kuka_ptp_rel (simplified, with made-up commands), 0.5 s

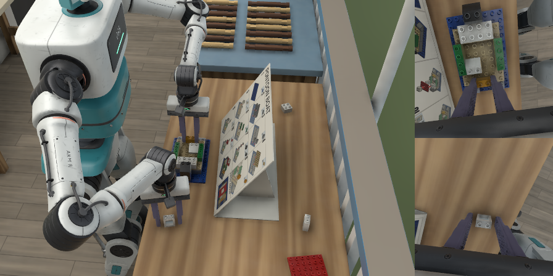R joints 49 71 -87 132 -125 73 -34, 273 -278 24, 0 0 -100, -99 -16 0, 50. L joints 68 20 -97 113 65 -85 1, 318 32 50, 0 0 -100, -100 6 0, 30. Torso joints 394. Base. Camera 419 -974 1067, -3 70 -71, 100 3 -1

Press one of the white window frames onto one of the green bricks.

R: PTP_REL {A1 -0.03, A2 -0.01, A3 0.01, A4 0.08, A5 -0.17, A6 0.03, A7 0.14}
R: GRIP(0.0)
L: GRIP(0.1)
